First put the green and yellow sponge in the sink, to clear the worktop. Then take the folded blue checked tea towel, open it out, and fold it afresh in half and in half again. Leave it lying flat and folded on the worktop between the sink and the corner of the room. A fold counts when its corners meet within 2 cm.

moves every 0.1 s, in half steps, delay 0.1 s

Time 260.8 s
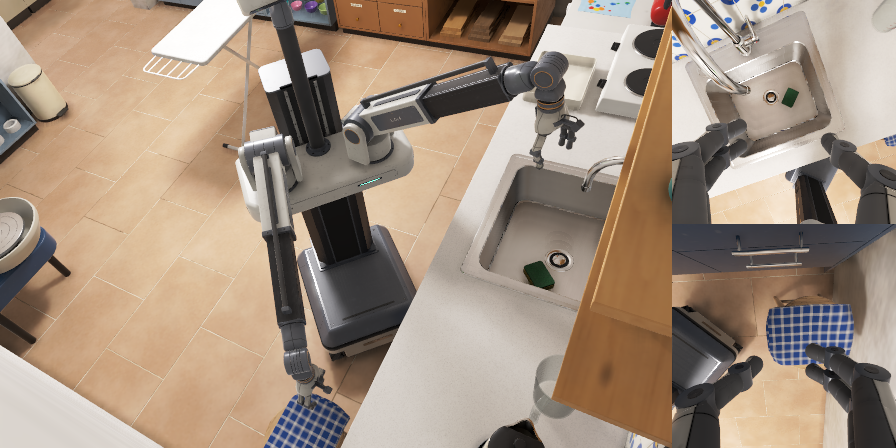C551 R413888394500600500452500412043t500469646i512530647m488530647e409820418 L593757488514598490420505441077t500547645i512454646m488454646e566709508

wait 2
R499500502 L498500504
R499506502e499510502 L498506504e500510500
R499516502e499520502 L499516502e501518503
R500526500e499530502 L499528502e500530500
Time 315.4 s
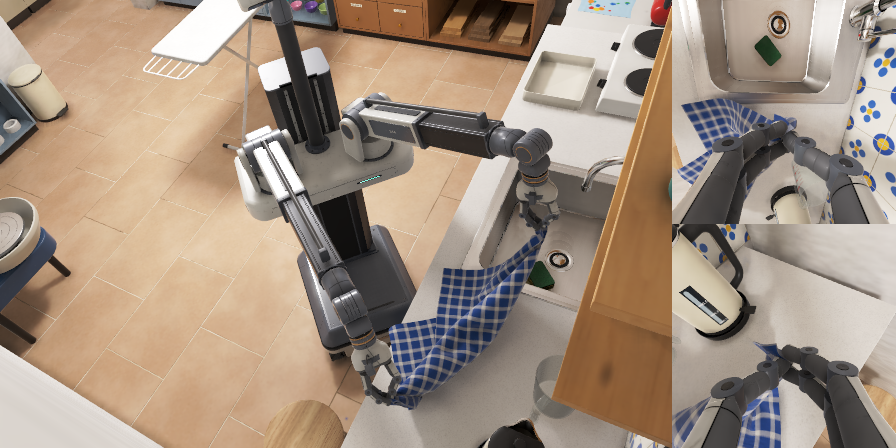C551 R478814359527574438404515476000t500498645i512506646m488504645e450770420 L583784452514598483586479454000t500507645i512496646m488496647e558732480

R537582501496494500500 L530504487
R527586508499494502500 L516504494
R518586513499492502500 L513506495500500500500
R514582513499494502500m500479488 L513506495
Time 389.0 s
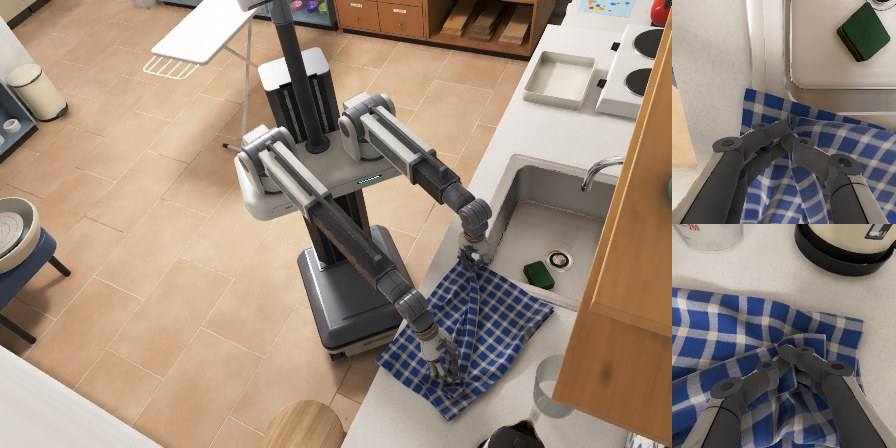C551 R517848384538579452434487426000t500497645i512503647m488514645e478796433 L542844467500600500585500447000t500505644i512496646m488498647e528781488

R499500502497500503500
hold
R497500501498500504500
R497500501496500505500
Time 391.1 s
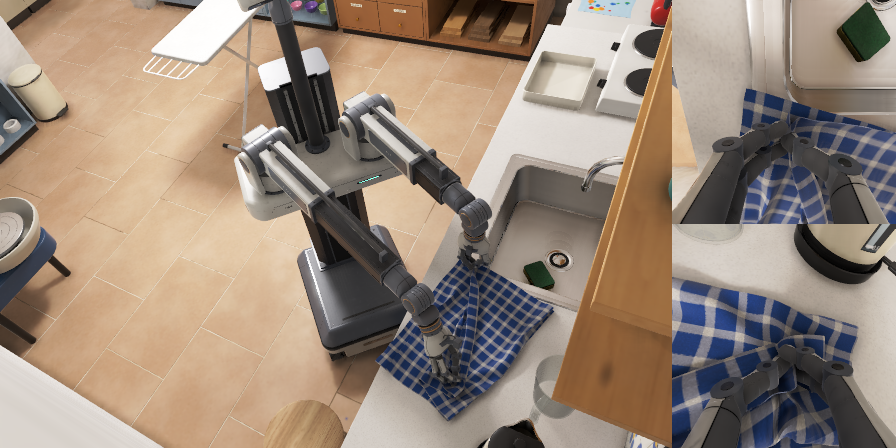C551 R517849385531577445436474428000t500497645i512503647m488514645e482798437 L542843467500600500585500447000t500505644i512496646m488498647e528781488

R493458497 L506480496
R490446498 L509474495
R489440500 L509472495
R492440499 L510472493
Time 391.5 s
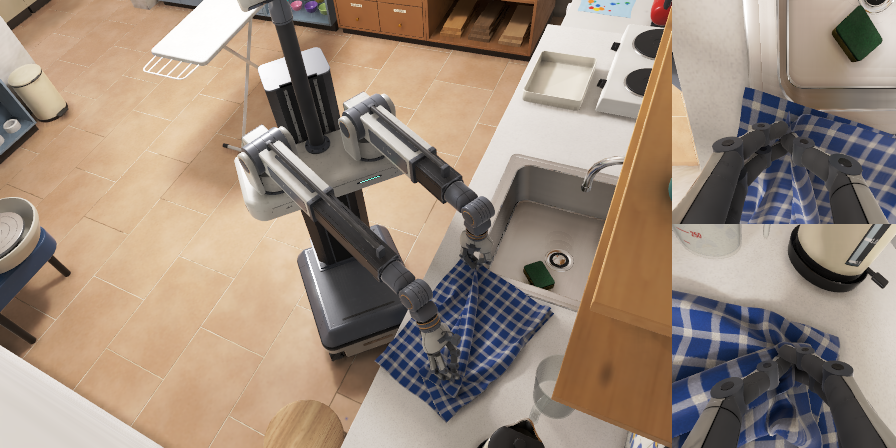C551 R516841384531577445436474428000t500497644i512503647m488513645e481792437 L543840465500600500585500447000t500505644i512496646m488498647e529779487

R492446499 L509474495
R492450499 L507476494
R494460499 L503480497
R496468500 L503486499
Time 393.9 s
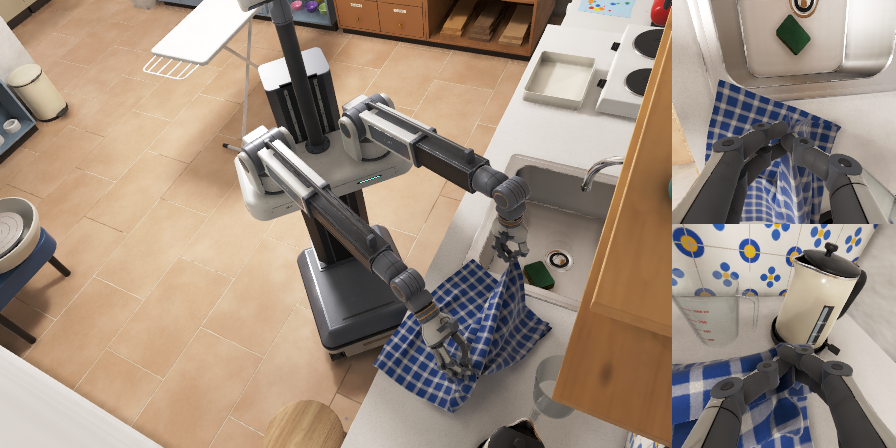C551 R523810373549550429428476434000t500498644i512502646m488513645e477779436 L564808448506600492580491441000t500505644i512496646m488497647e546752473

R514464484486498483500 L532452473497504497500
R512468483487498485500 L528452475495504496500
R512472488488500488500 L524458480
R509478491490500489500 L520466485496502498500
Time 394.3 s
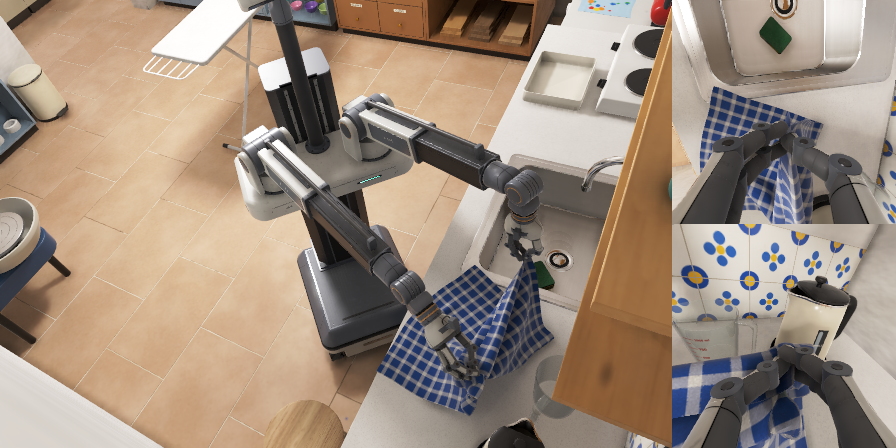C551 R526804369554538425426478436000t500498644i512502646m488513645e477780435 L570799442508599490578488438000t500505644i512496646m488497647e551744468

R507482494493500492500 L514474489498502499500
R502488496 L506486496
R500494500499500497500 L500494500
hold
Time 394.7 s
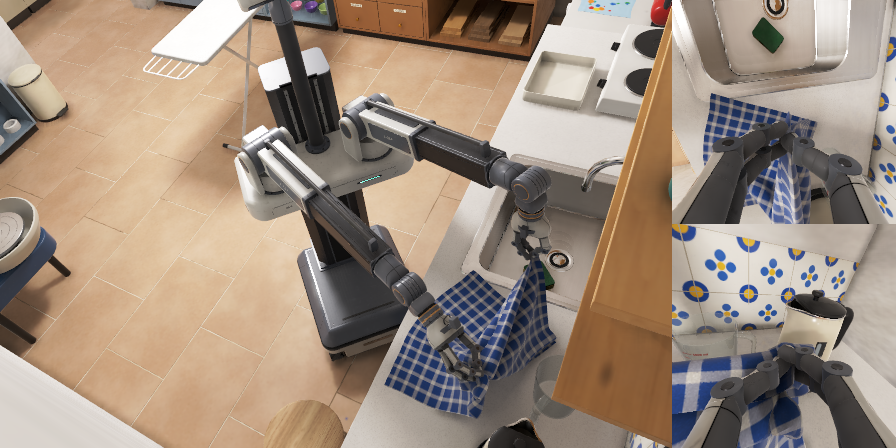C551 R527802368555534424426479436000t500498644i512502646m488513645e478780435 L573796440508599489577487438000t500505644i512496646m488497647e553741467

hold
hold
R498510504 L499512497
R498526504 L501532492498500499500
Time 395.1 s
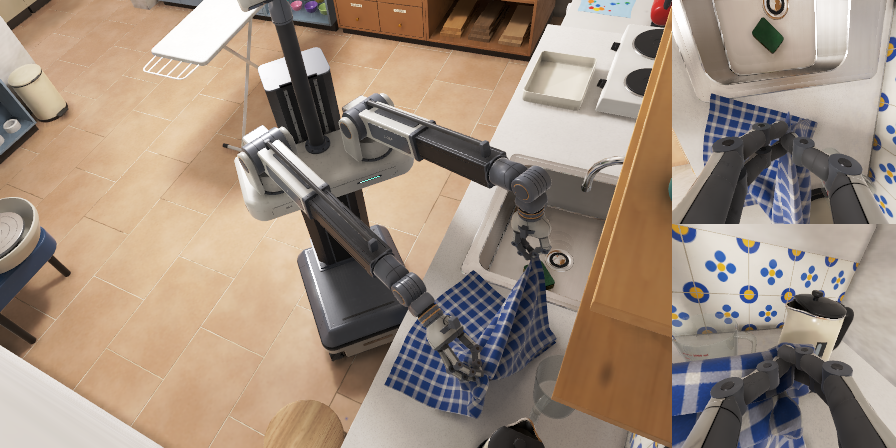C551 R527802368556534424426479436000t500498644i512502646m488513645e478780435 L573796440508599489577487438000t500505644i512496646m488497647e553741467

R499546506501500498500 L505554485
R499558506 L508568482
R499564508501500498500 L509576480
R499566508503500499500 L509576480499500497500
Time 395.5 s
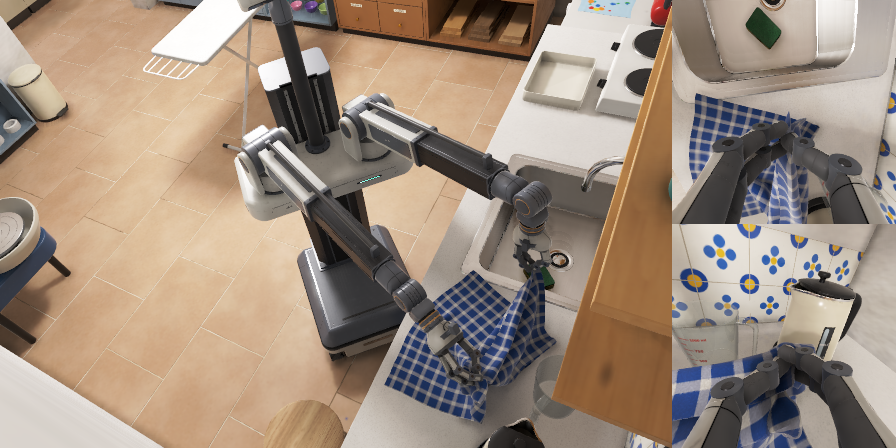C551 R527814369556534424425480436000t500498644i512502646m488513645e478791435 L574811436508599489577487438000t500505644i512496646m488497647e554754464

R499566508503502497500 L507576479
R499566506 L507576479
R498566505501500498500 L508578477
R498566505502500496500 L509576480498502499500
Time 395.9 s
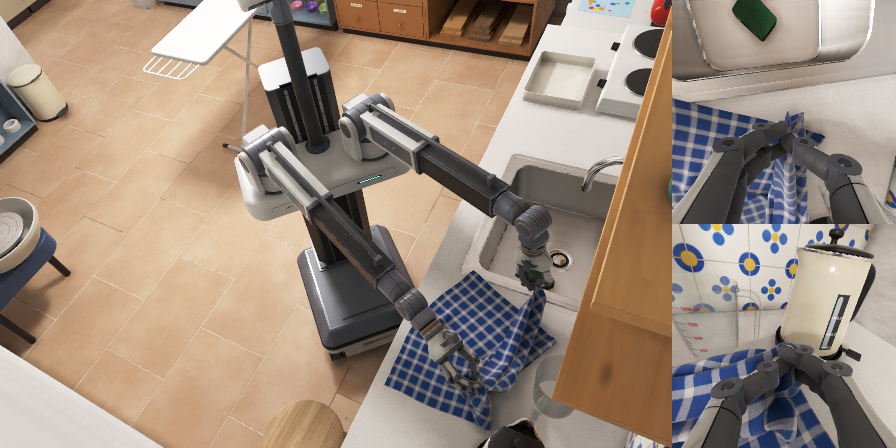C551 R528827370556534424425482437000t500498644i512502646m488513645e478800436 L576826432509599488577486438000t500505644i512496646m488497647e555764461

R498560505 L508570482
R499554506 L507562484498500499500
R499540506501500498500 L504548486
R498528505 L502534490
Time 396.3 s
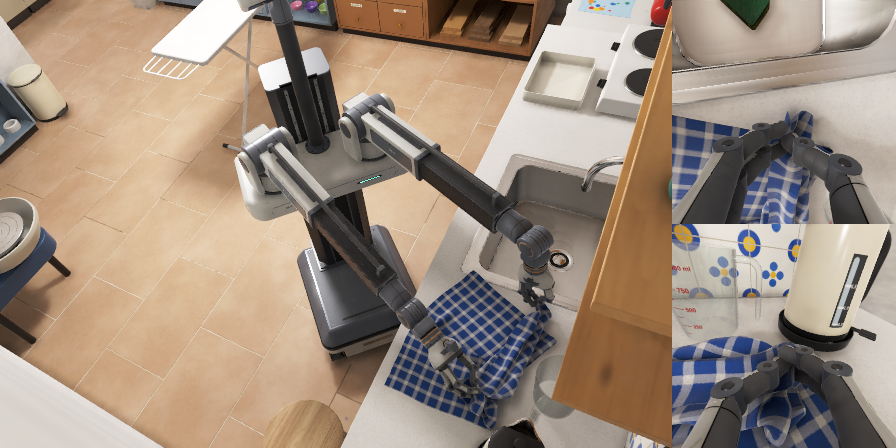C551 R528840371556534424424484437000t500498644i512502646m488513645e478813437 L578841428509599487577485438000t500505644i512496646m488497647e558780456

R498514504 L500514496
hold
hold
hold
hold
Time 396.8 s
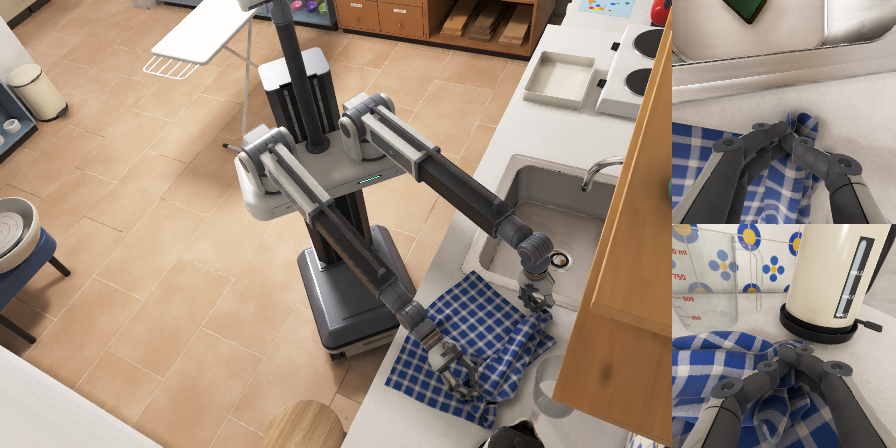C551 R527843372556534425424485437000t500498644i512502646m488513645e478815437 L578844427509599487577485438000t500505644i512496646m488497647e558782456

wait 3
Rt500522485i500481489m500485493 Lt500478486i500517490m500519489
Rt500503495i500500496m500497498 Lt500496496i500500497m500501496
Rt500481500i500515499m500512501 Lt500519501i500480501m500479500
Rt500475502i500523501m500517502 Lt500527502i500477501m500473500
Rt500468502i500527502m500519502 Lt500530502i500473501m500471500
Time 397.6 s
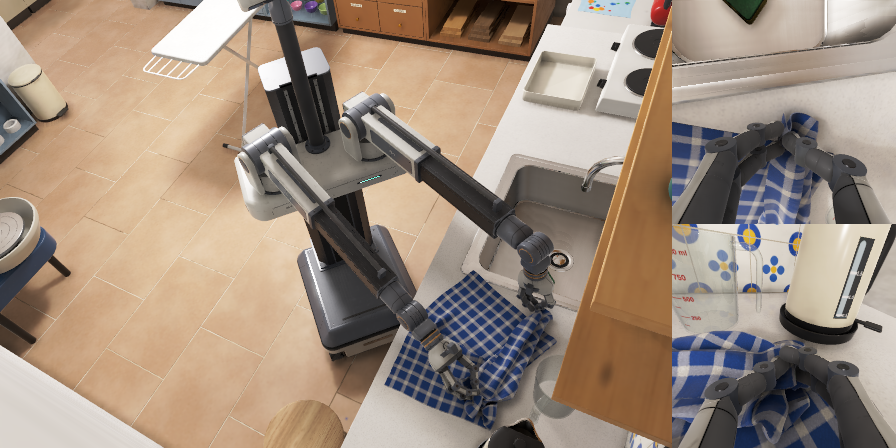C551 R527843372556534425424485437013t500486644i512512645m488521645e478815437 L578844427509599487577485438017t500518645i512484646m488484646e558782456

Rt500481501m500511501 Lt500516501i500484500m500484500
Rt500491500m500504500 Lt500505500i500493500m500494500
Rt500499500
hold
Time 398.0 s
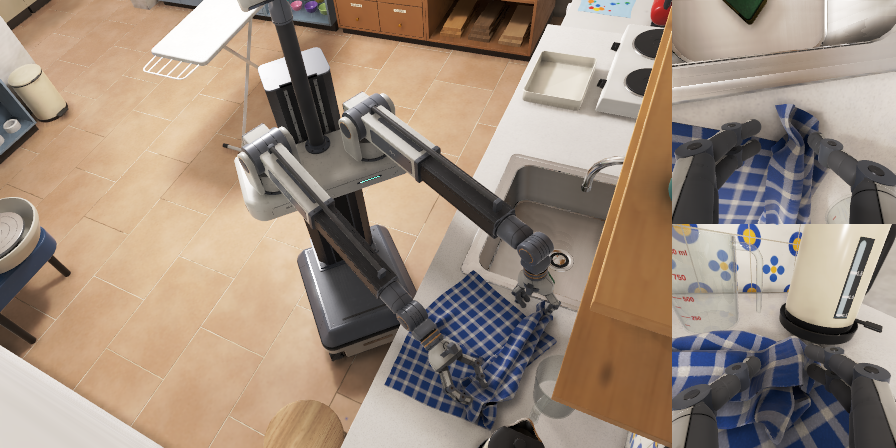C551 R527843372556534425424485437046t500467645i512530646m488531646e478815437 L578844427509599487577485438048t500533646i512469647m488468646e558782456

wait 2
R494478504500496511500 L496478505
R489456506499492522500 L492458507502500501500
R483428510498486534500 L487434510503500503500
R479416513497482545500 L483422514505500504500
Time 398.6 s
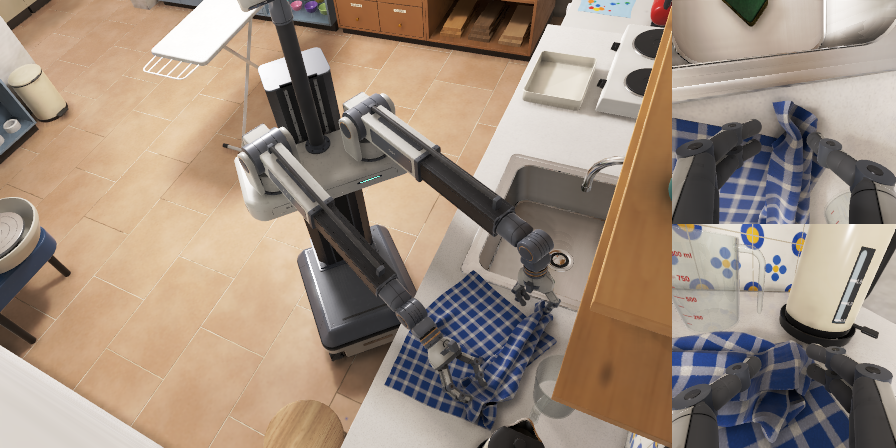C551 R527839372556538426427479435046t500468645i512531646m488531646e477810437 L578840428509599488577485438047t500533646i512469647m488469646e557778456

R468422518495470555500 L475428522506500505500
R457444522493460560500 L465448528507502503500
R447472525493448560500 L459474532505504502500
R446492524494440558500 L456492535505504504500
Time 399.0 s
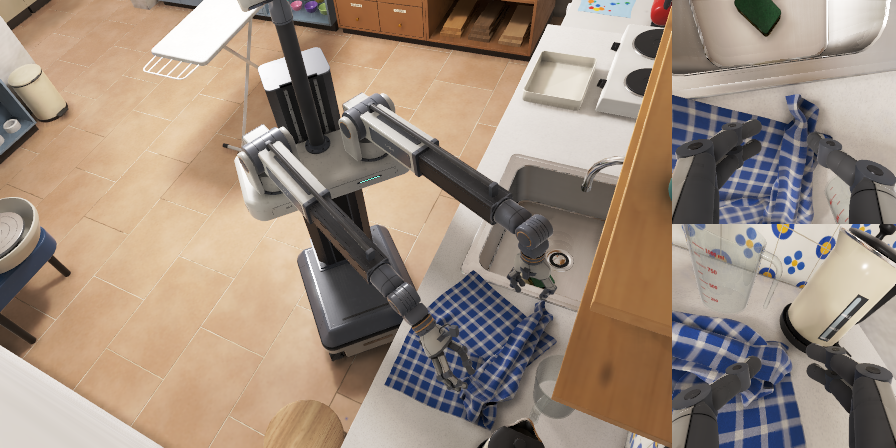C551 R521825375553555435454454424046t500468645i512531646m488531646e473789435 L573827432506599492577490437047t500533646i512469647m488469646e555767458

R443506525494434558500 L454506539505504504500
R442512527492432558500 L452512540505504502500
R441516529492434558500 L451516542505504502500
R440516530494434558500 L452514540504504502500
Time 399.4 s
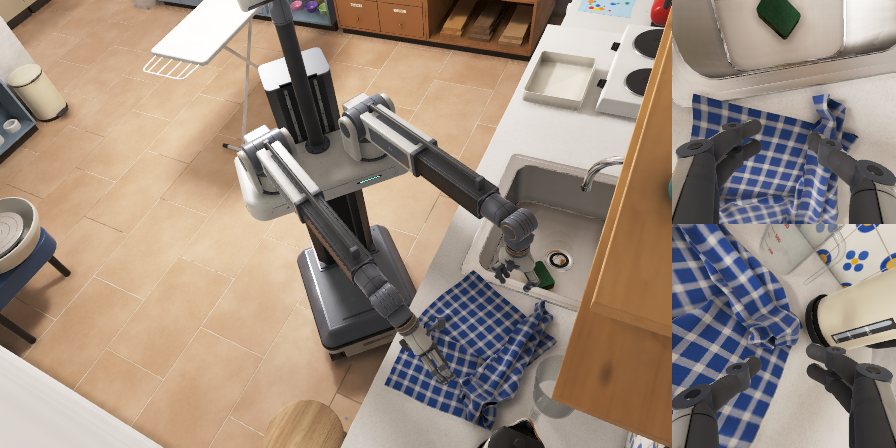C551 R509826381551573455512442419046t500468645i512531646m488531646e464780430 L564828439504600495575494435047t500533646i512469647m488469646e547768464

R441516529493434560500 L452514540503504503500
R441516529494436558500 L452514540505504504500
R447516526493440554500 L454514539505504502500
R454512525494446548500 L460512535504504502500
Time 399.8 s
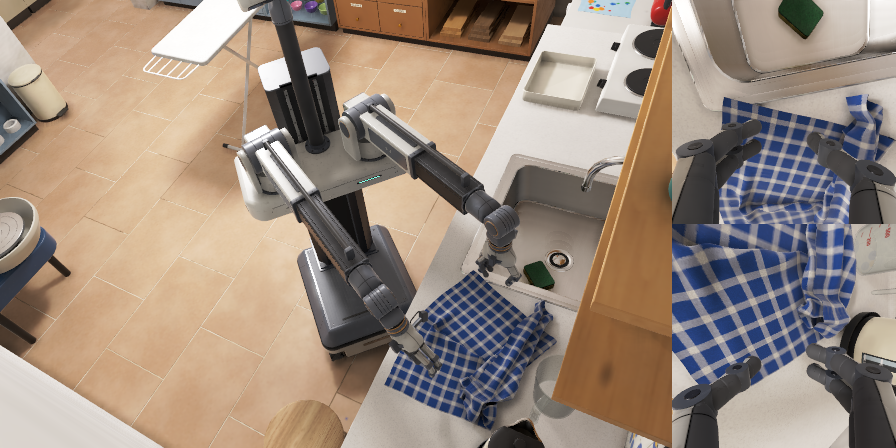C551 R495831388531591471572458445046t500468645i512531646m488531646e463776427 L553831448501600498573498432047t500533646i512469647m488469646e537771472

R465510519496458538500 L468508527504502502500
R474506515496470529500 L477504518
R485502509497484516500 L487502510502502501500
hold
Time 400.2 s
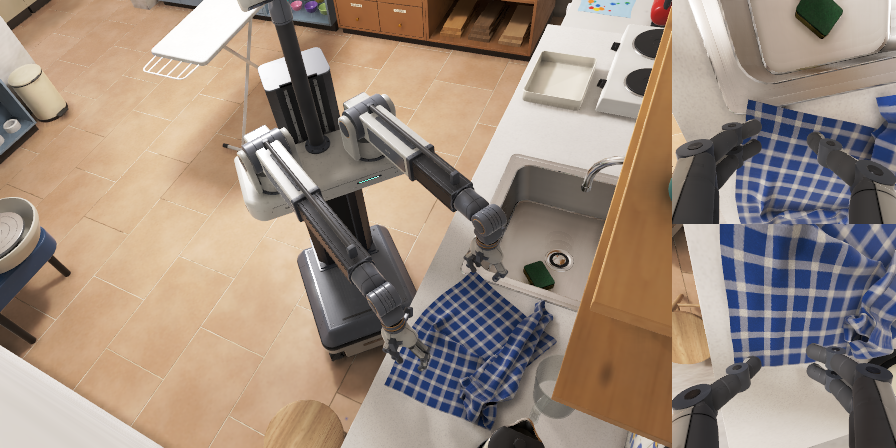C551 R488834391515595475592477470046t500468645i512531646m488531646e465775428 L547834453501600500572499431047t500533646i512469647m488469646e533773475

hold
hold
R492510494499494506500 L489510504499502502500
R482526487496484514500 L477528503499506502500
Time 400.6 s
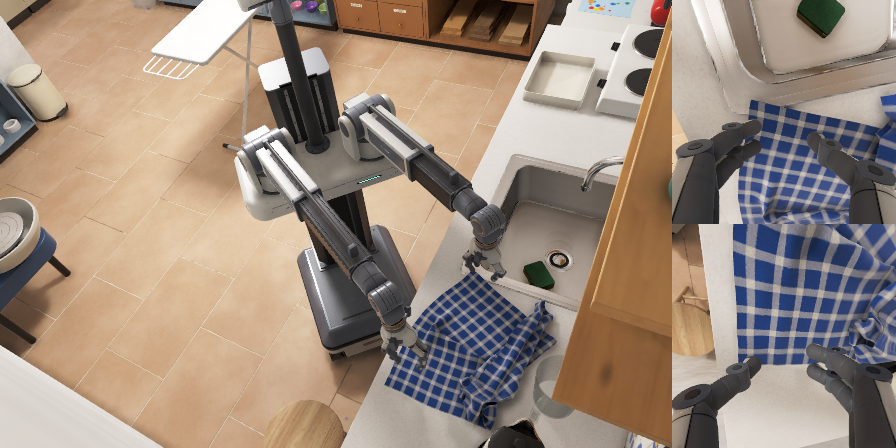C551 R488835391514596475594479472046t500468645i512531646m488531646e465776427 L546834453500600500572500430047t500533646i512469647m488469646e533774475

R472548479494476524500 L465550504502512501500
R469560477493474525500 L463562503502514501500
R479554484494484517500 L474556504
R489540495497494507500 L488540503
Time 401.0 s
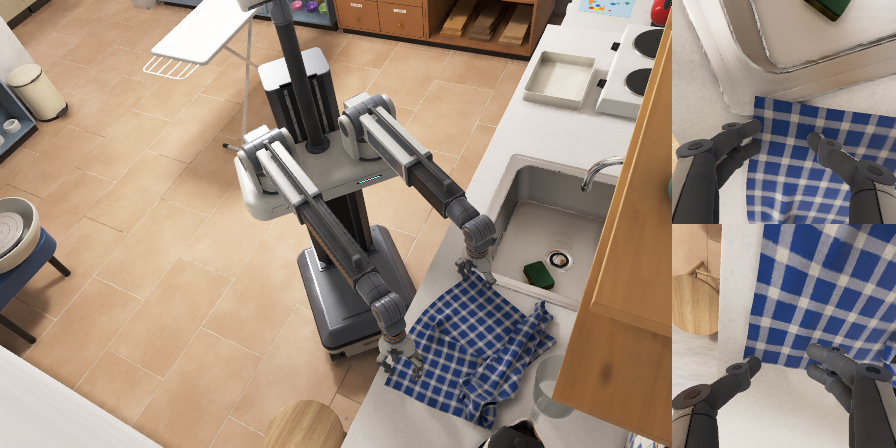C551 R482845387504596473599492487046t500468645i512531646m488531646e466783425 L540845453499600501566501425047t500533646i512469647m488469646e529781475

R497518501 L497518503
hold
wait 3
L499498502
L499500502
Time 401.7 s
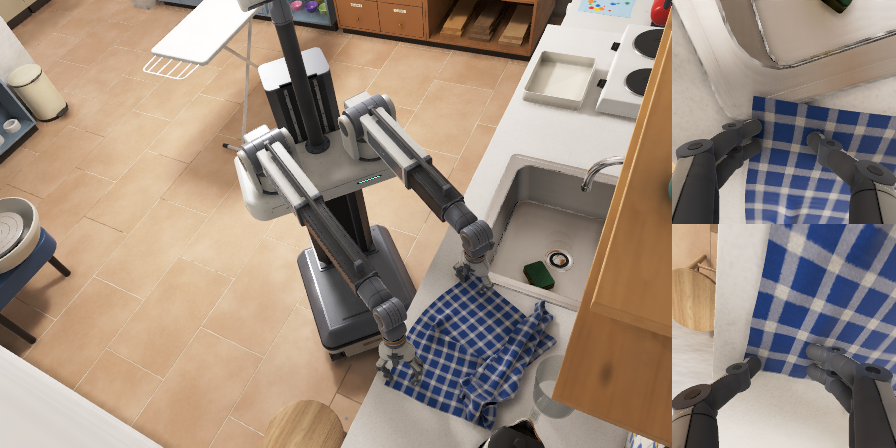C551 R482849386503596472599493488046t500468645i512531646m488531646e467788425 L540849454499600501566501425047t500533646i512469647m488469646e528786475

hold
L499500502
L499500502
L499500502
R499498502
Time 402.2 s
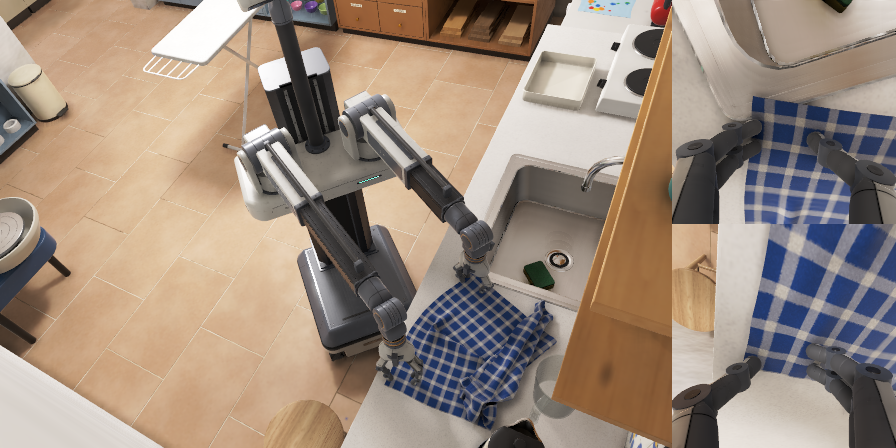C551 R482848386503596472599493488046t500468645i512531646m488531646e467788425 L540849454499600501566501425046t500533646i512469647m488469646e528786475

L499500502
L499500502500502500500i500499500
hold
hold
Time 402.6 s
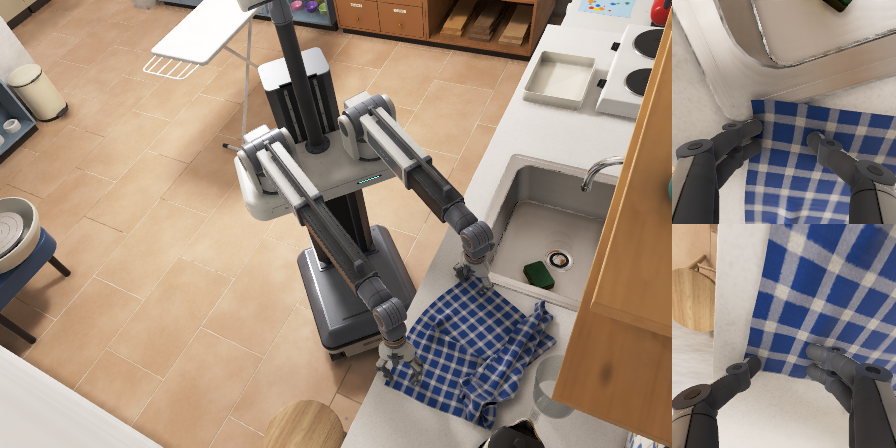C551 R482849386503596472599493488046t500468645i512531646m488531646e467788425 L540850453499600501566502425046t500533646i512470646m488469646e528786475

hold
R499500502
R499502502
R499502502
R499502502 Li500498501
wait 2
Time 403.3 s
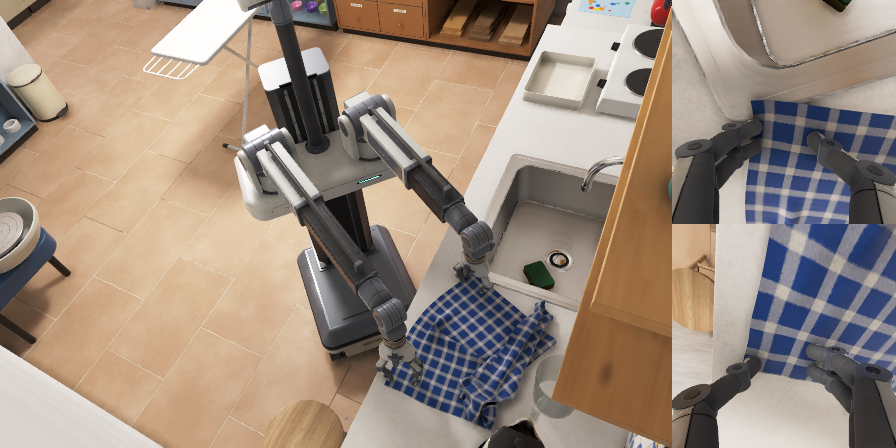C551 R482849386502596472599494488046t500468645i512531646m488531646e467788425 L540850454499600501566502424046t500533646i512470646m488469646e528786475

Rt500500501
Li500498501
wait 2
Rt500505500i500496500m500495500 Lt500495500i500504500m500505500
Li500505500
Rt500505500i500496500 Lt500495500
Rt500505500i500496500m500495500 Lt500495500i500505500m500505500
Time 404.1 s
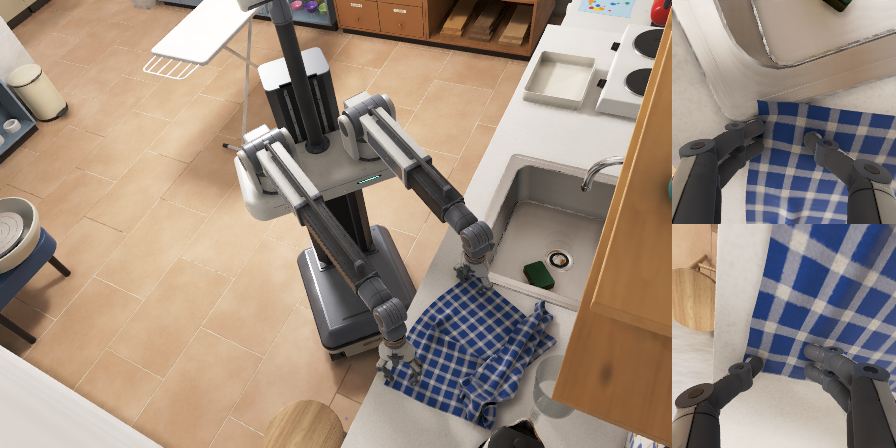C551 R482849386502596472599494488041t500470646i512528646m488528646e467788425 L540850454499600501566502424039t500529646i512473646m488473646e528786475

Rt500505500i500496500m500496500 Lt500495500i500505500m500505500
Rt500505500i500496500m500496500 Lt500495500
Rt500506500i500496500m500496500 Lt500495500i500504500m500505500
Ri500496500m500496500 Lt500495500i500504500m500505500
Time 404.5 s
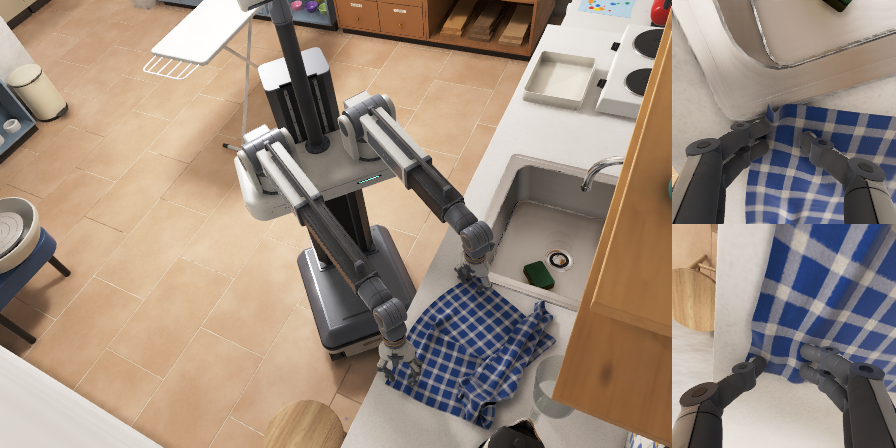C551 R482849386502596472599494488033t500474646i512524646m488523646e467788425 L540850454499600501566501424029t500524646i512477646m488477646e528786475

Rt500506500i500495500m500496500 Lt500495500i500504500
Rt500506500m500496500 Lt500495500i500504500m500505500
Rt500506500i500495500m500496500 Lt500495500i500505500m500505500
Rt500506500i500495500m500496500 Lt500495500
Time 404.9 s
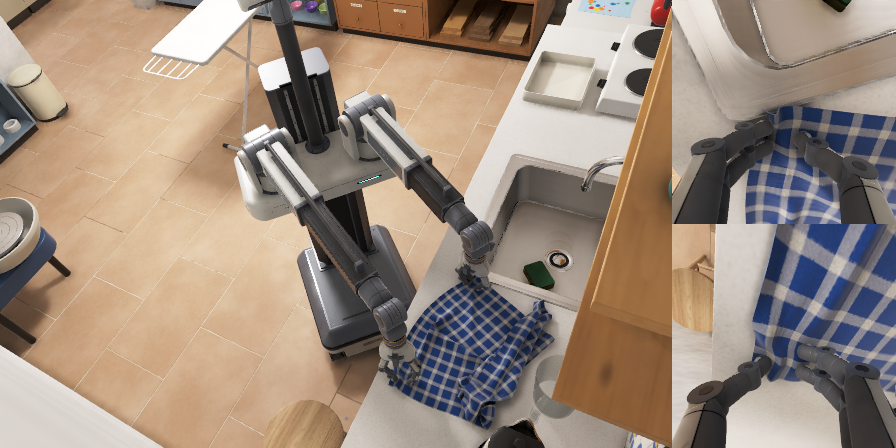C551 R482849386503596472599493488022t500481646i512521647m488518646e467788425 L540850454499600501566501424018t500518646i512482646m488483646e528786475

Rt500506500i500495500m500496500 Lt500494500i500505500m500505500
Rt500506500i500495500m500496500 Lt500494500i500505500m500505500
Rt500506500i500494500m500496500 Lt500494500m500505500
Rt500506500m500496501 Lt500494500i500505500m500505500
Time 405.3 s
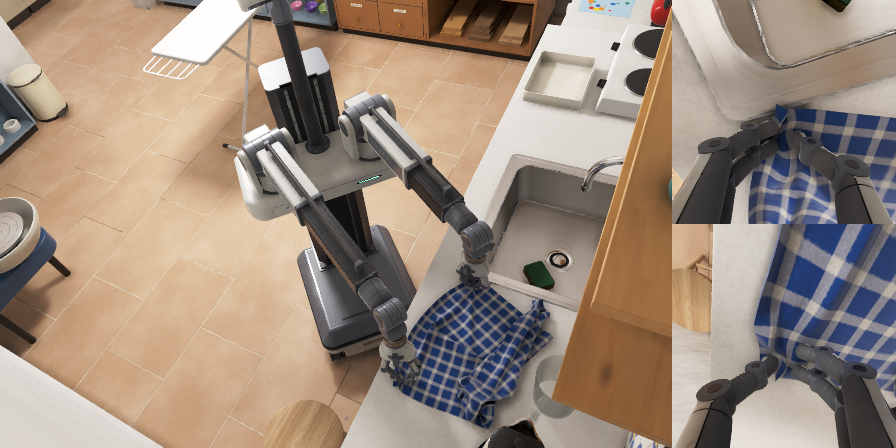C551 R482849386503596472599493488012t500487646i512520647m488514646e467788425 L540850454499600501566501424007t500512646i512487647m488488647e528786475

Rt500506499i500494499m500496500 Lt500494500i500505500m500505500
Rt500506499i500493499m500495500 Lt500494500i500505500m500505500
Rt500506500m500494500 Lt500494500i500505500m500506500
Lt500493499i500506500m500507499
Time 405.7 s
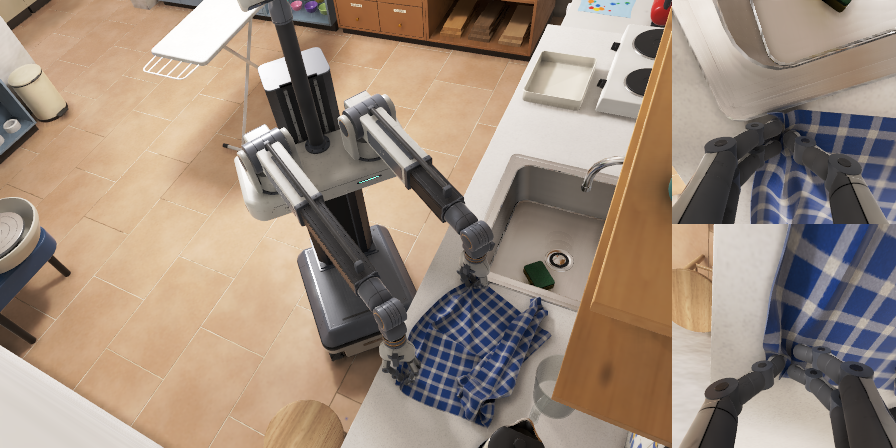C551 R482849386503596472599493488002t500494645i512516647m488509647e467788425 L540850454499600501565501424000t500507647i512490647m488491648e528786475

Rt500504500i500494500m500494500 Lt500498499i500507499m500508499
Rt500504500m500493500 Li500507499m500508499
Rt500504499m500492499 Li500508499m500503499
Rt500502499i500493499 Lt500485493i500510495m500510494
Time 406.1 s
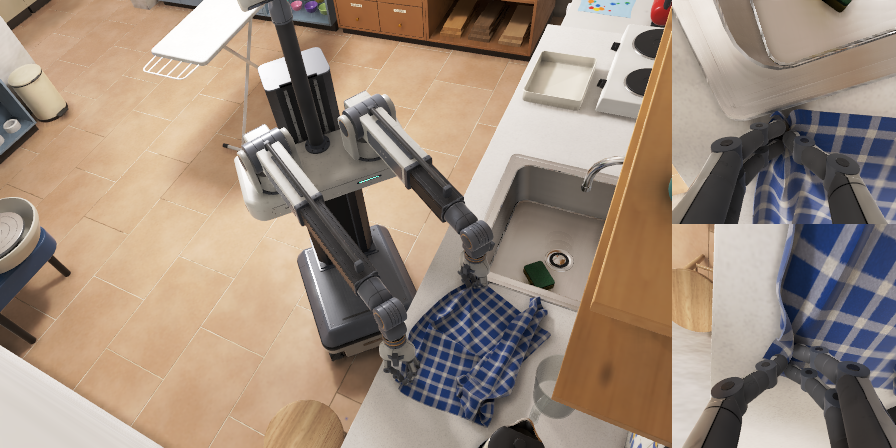C551 R482849386503596471599493488000t500495647i512516648m488507649e467788425 L540849454499600501565501424000t500508647i512494648m488494648e528786475

Ri500492499 Lt500473485i500517490m500518489
Rm500495498 Lt500466478i500523485m500525485
Ri500492499
Ri500491498
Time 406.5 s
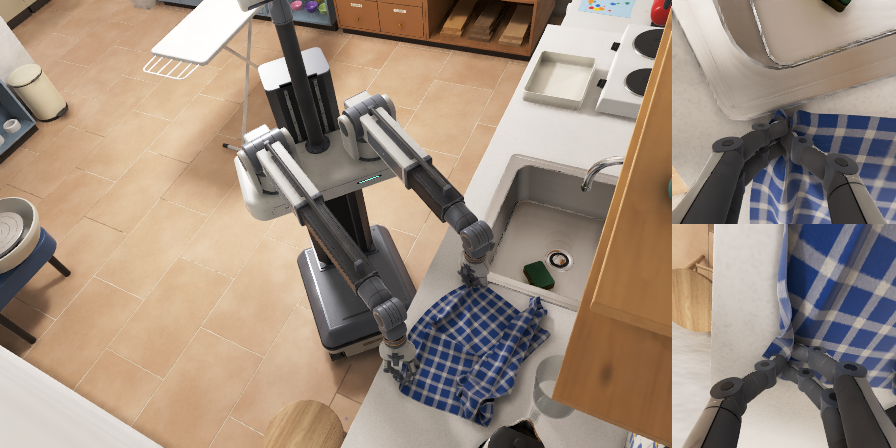C551 R483849386504596471599493488000t500494647i512514648m488504648e467788425 L540850454499600501566501424000t500505646i512496646m488495647e528786475

Li500522487
Ri500491499
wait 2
Ri500490498
Ri500490498
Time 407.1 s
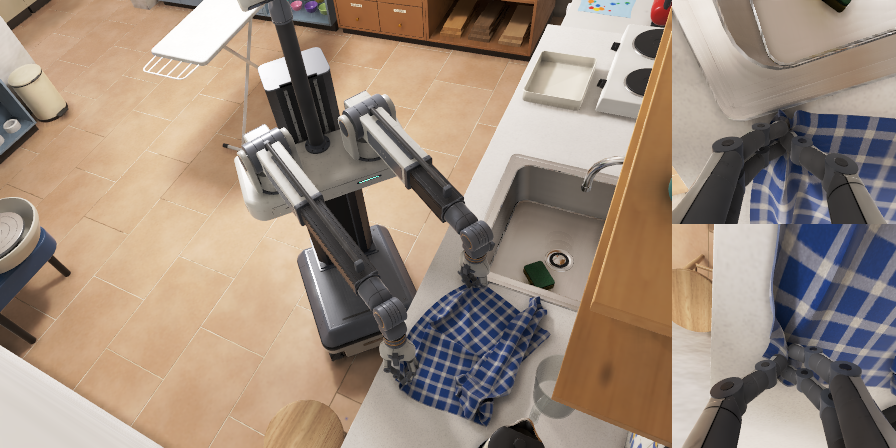C551 R483848386504596471599493488000t500495647i512510649m488503648e467788425 L540850454499600501566501424000t500505646i512496646m488495647e528786475

Ri500490498
Rt500507497i500491496m500494497
Rt500518490i500483491m500485492
Rt500528482i500475486m500478487
Rt500530480i500472485m500476486
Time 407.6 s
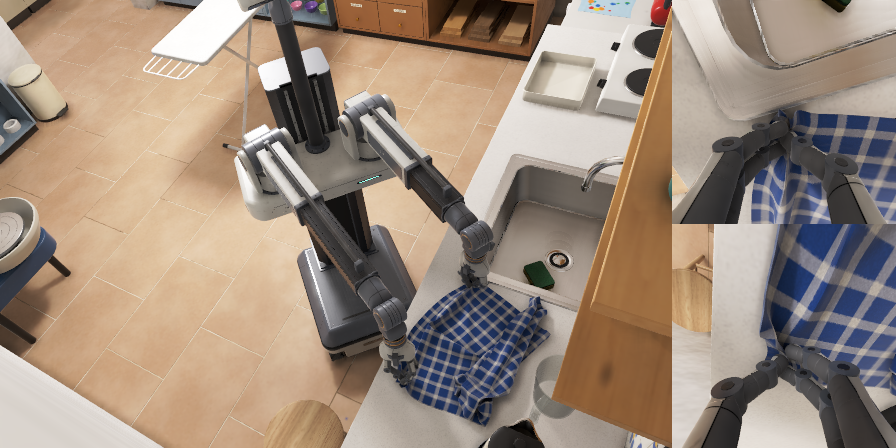C551 R482849386504596472599493488000t500497645i512510648m488500646e467788425 L540850454499600501566501424000t500505646i512496646m488495647e528786475

R495506502500500500500t500529480
Rm500481488
R495506502501500498500
hold
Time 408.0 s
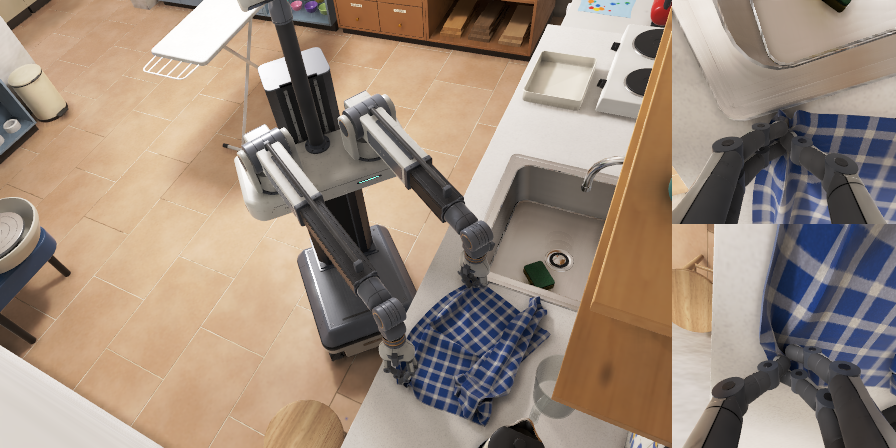C551 R482849386505596472599492488000t500498645i512510648m488496645e466788425 L540850454499600501566501424000t500505646i512496646m488495647e528786475

R495506502501500498500
L499500502502500501500
R497506503499500497500
R497506503499500497500
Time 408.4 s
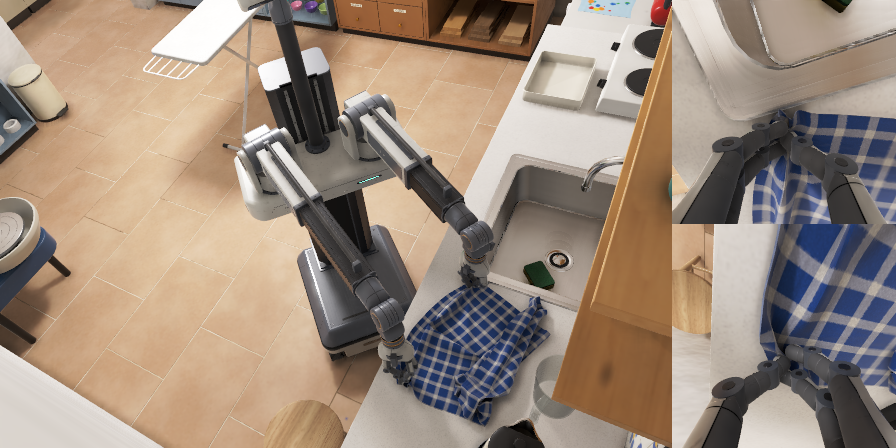C551 R482849386506596471599490488000t500498645i512510648m488496645e465788425 L540850454499600502566502425000t500505646i512496646m488495647e528786475

R497506503499500497500
R497506501500500496500 L499500502501500503500
hold
R497504501499500497500
